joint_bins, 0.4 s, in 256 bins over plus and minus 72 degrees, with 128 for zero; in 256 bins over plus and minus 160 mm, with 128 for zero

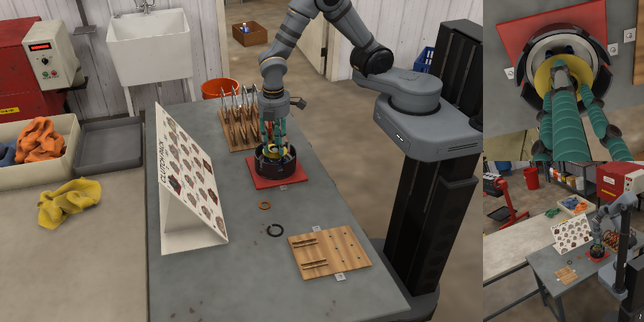R joints 54 -59 31 117 -9 37 -35, 482 -95 980, -1 0 -100, 50 -86 0, 43. Torso joints 852. Base. Camera 772 960 1753, -13 -79 -60, -98 21 -6

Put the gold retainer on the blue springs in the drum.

128 128 128 128 128 128 128 75 128 128 128 128
